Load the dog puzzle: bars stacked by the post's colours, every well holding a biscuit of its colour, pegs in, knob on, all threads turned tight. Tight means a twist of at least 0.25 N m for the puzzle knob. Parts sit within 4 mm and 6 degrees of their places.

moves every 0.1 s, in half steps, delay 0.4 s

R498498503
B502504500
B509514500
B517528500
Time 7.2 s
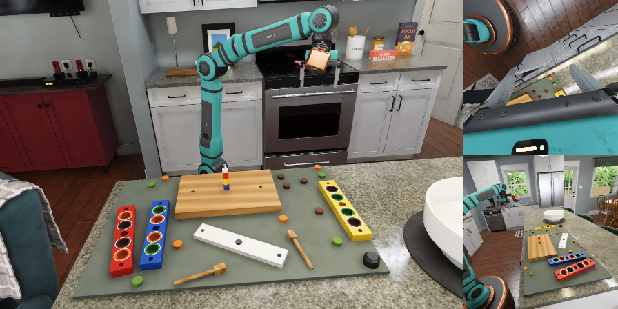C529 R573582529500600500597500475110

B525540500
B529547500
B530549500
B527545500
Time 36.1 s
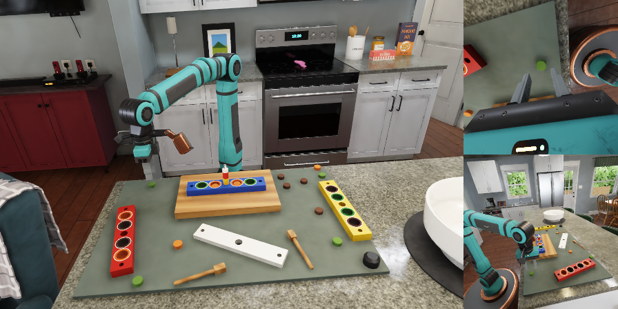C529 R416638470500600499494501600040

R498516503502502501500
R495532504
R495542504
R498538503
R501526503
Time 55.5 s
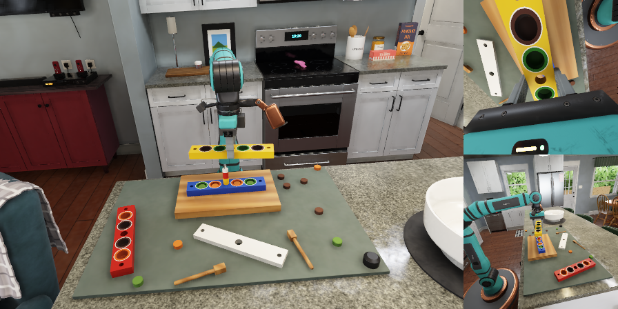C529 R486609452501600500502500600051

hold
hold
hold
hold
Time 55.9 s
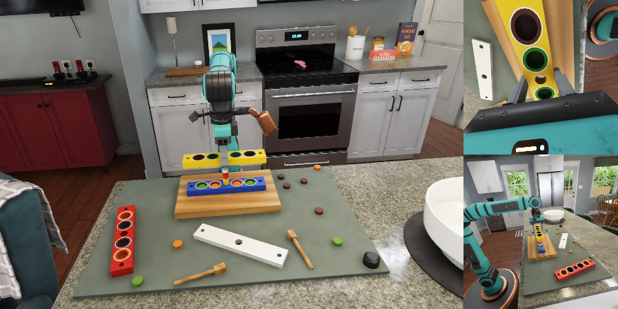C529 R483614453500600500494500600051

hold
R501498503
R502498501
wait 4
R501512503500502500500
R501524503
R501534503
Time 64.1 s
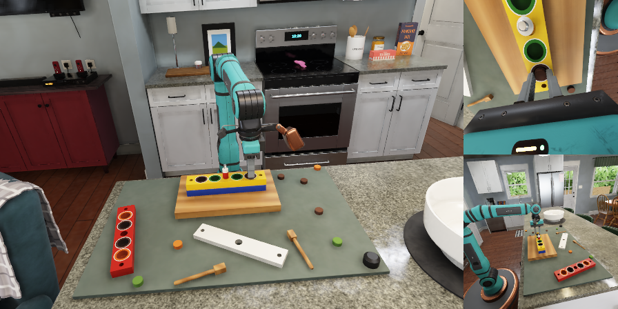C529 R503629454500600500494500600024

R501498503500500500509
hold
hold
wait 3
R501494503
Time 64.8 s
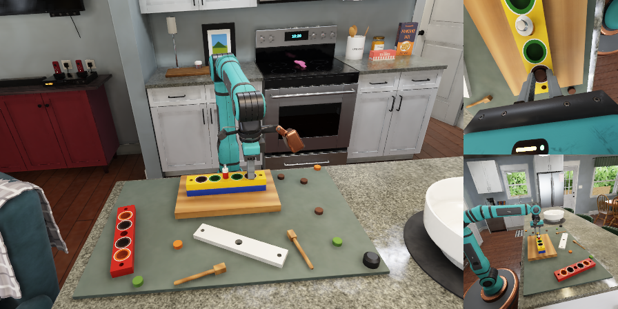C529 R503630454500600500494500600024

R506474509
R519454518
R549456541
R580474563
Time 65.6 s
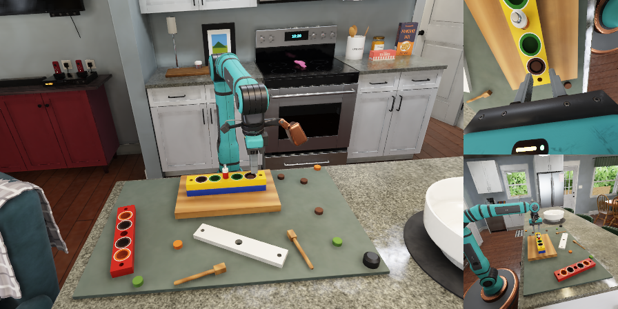C529 R509625458500600500494500600033

R571566556
R543564537
R519546518
R506526509
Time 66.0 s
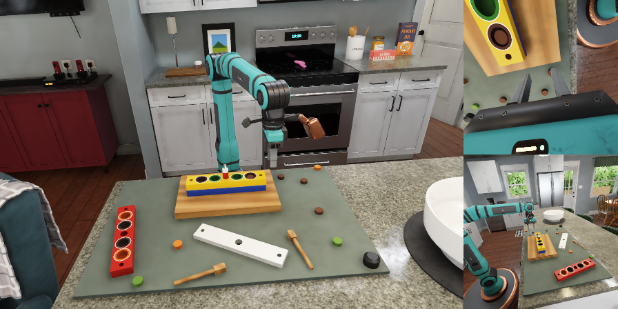C529 R524628469499600500494500600041

hold
hold
hold
hold
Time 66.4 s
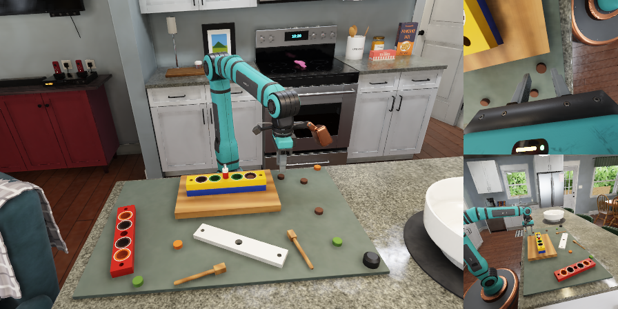C529 R531638475500600500494500600041

R501514503
R502530504
R502540504
R501540503
hold
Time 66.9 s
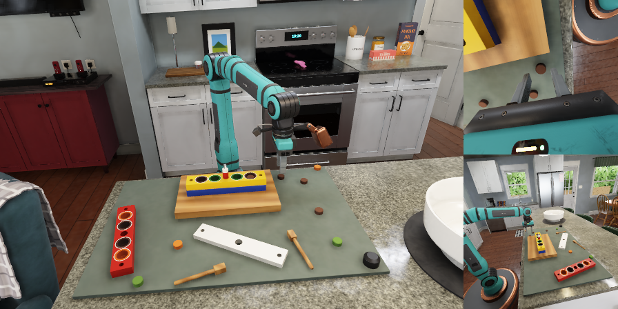C529 R531639475500600500494500600041

R498514503
hold
R499500502500500500482
hold
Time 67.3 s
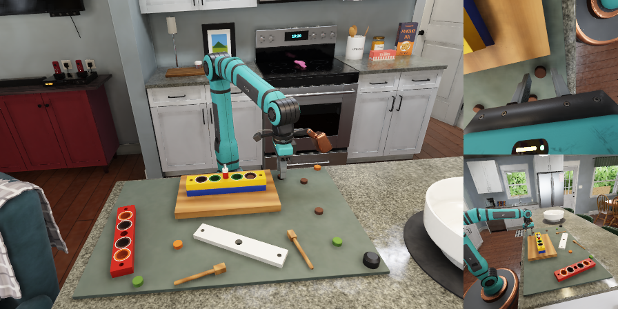C529 R531645475500600500494500600041

hold
hold
hold
hold
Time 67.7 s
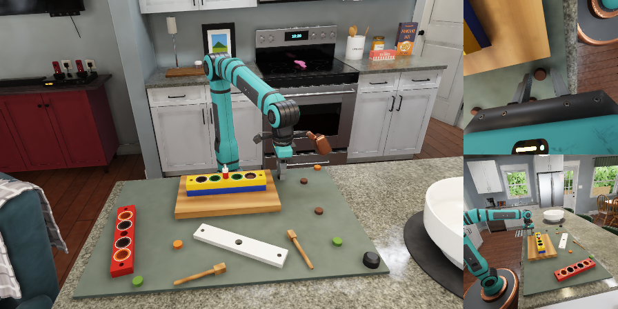C529 R531646475500600500494500600024

R496470502
R489442502
R464412499
R435402496
R400410494
R373426490
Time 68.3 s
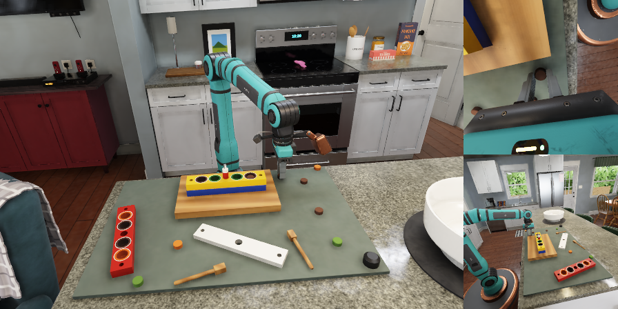C529 R531643475500600500494500600023

R354448489
R344464487
R339476483
R340480479
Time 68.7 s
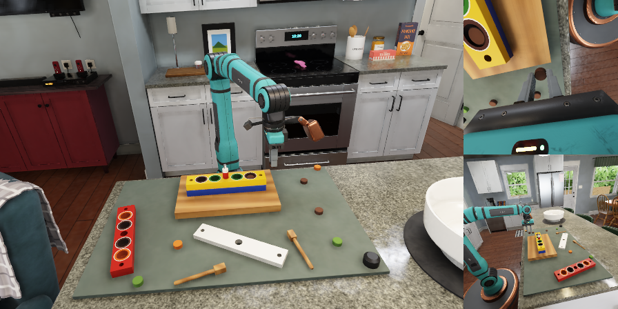C529 R519629474500600500494500600023

R342482468
R347482454
R356482434
R372486418
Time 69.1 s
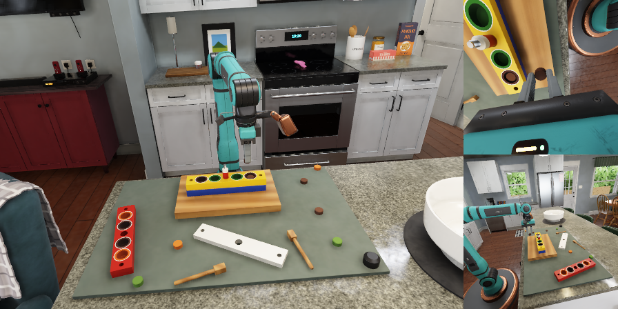C529 R496625471501600500494500600023

R397500414
R420516422
R450530446
R473536472
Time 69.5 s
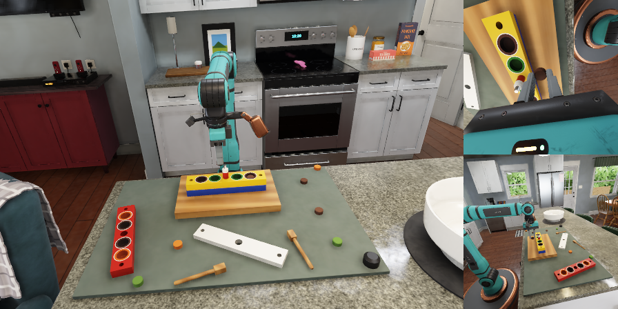C529 R474622462501600500494500600023

R490536490
R497534498
R500522500
R500514500
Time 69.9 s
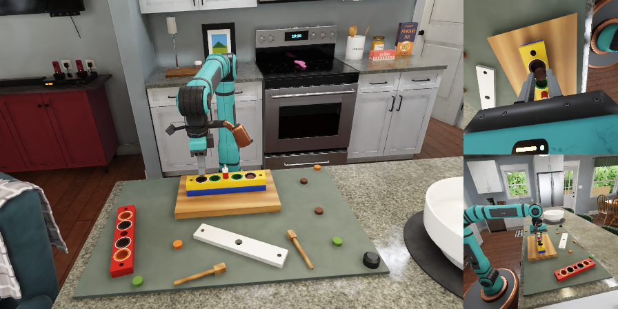C529 R464625452500600500494500600023

hold
hold
hold
hold
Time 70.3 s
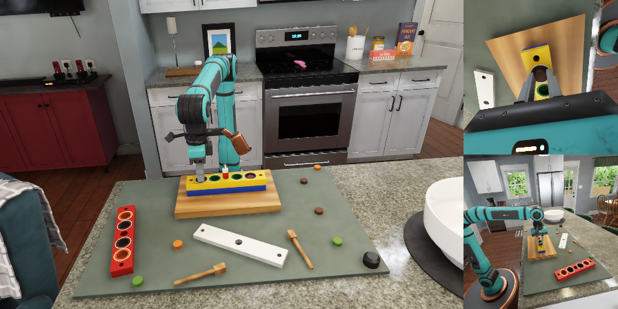C529 R463630451500600500494500600023

R501498503498500499509
hold
hold
hold
R498486499
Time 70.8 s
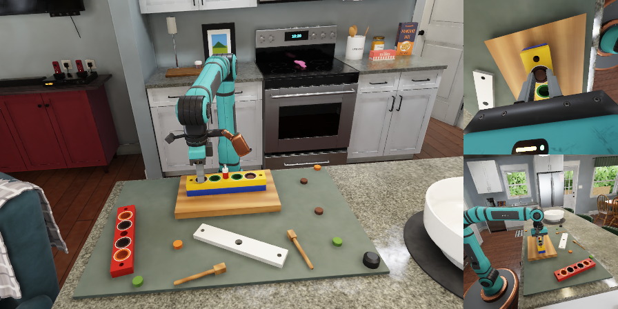C529 R463630451500600500494500600028

R496464492
R487452469
R474454436
R462470403
R453490382
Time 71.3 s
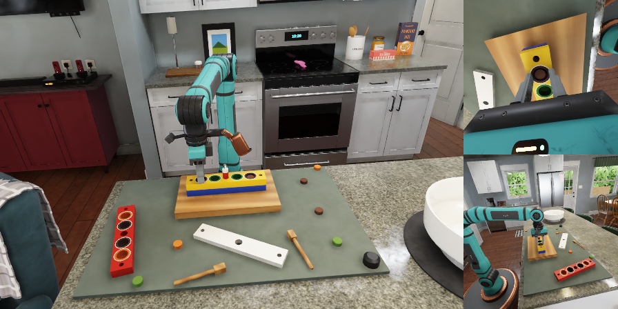C529 R463629451500600500494500600032

R448504371502502501508
R446512368
R447516366500500500500
R447518366
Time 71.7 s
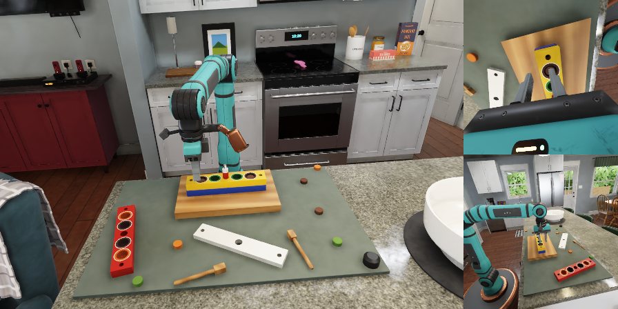C529 R460623442500600500494500600032

R446518368
R444518366
R445518365
R445518365
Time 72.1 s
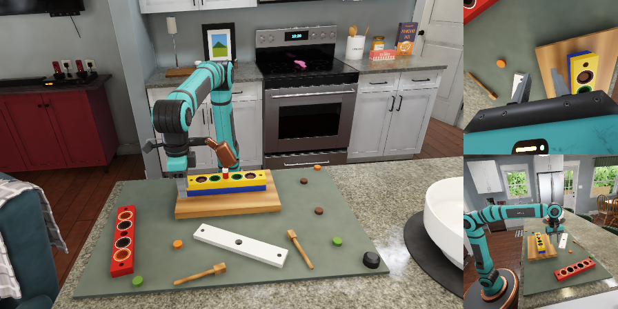C529 R452625421500600501495499600040

R447518366
R447518366
R448522371
R451528381
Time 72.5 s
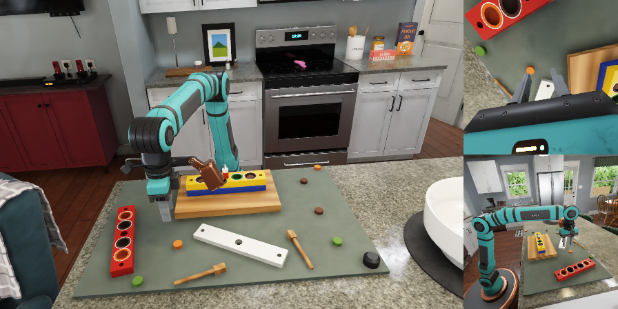C529 R444628400501600500494500600040

R461536405
R474542436
R487538466
R495526487
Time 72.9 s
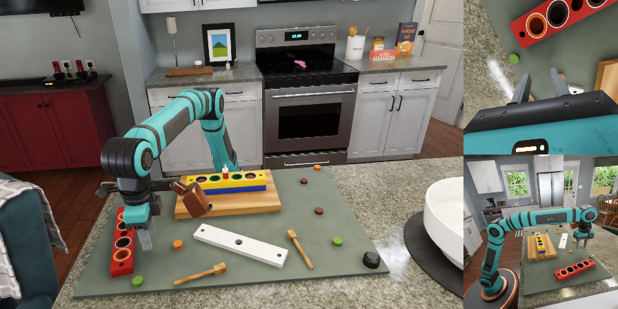C529 R436631380501600500494500600040

hold
hold
hold
hold
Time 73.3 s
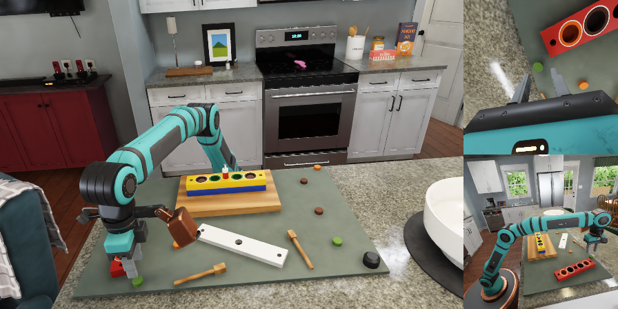C529 R432637370501600500494500600040

hold
R499514502
R500528500
R500538500
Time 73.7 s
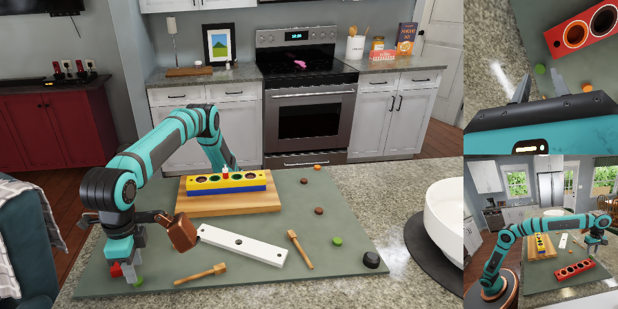C529 R432639369501600500494500600040

R500538500
hold
R501514503
hold
R501500503499500502482
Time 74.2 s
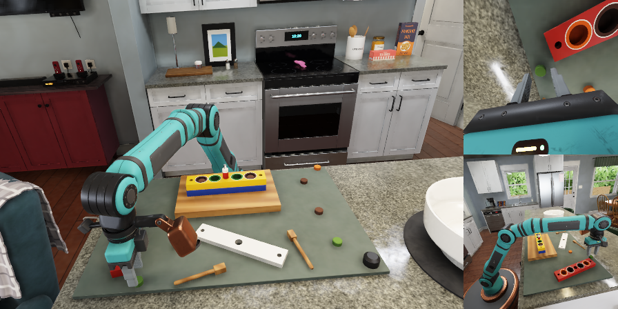C529 R431643369501600500494500600040

hold
hold
hold
hold
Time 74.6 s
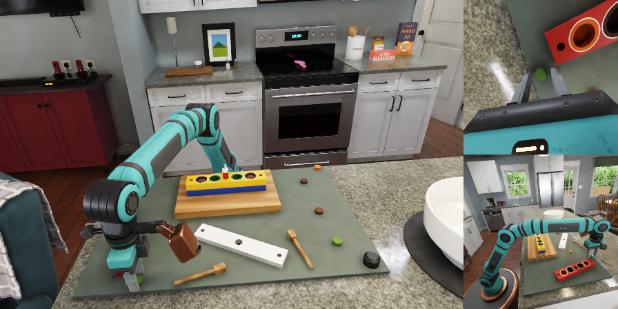C529 R431645369501600500494500600040

hold
R503474507
R507450515
R522432542
R537428572
R551440601
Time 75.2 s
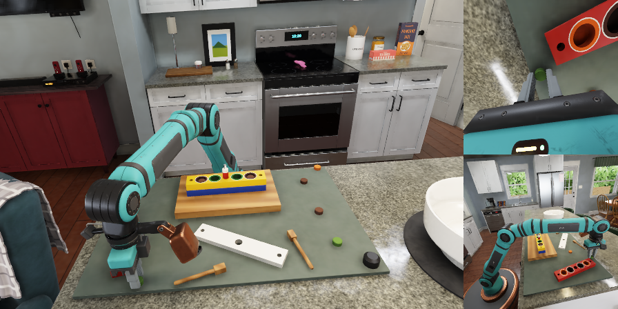C529 R432646369500600500494500600023

R560452620
R565464628
R567470632
R569472633
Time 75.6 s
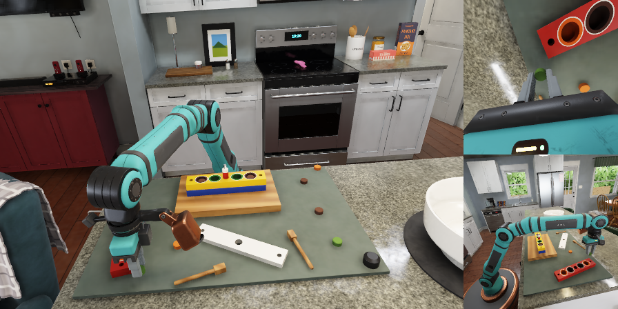C529 R435637375500600500494500600024

R569472636
R569474636
R567472634
R569474636
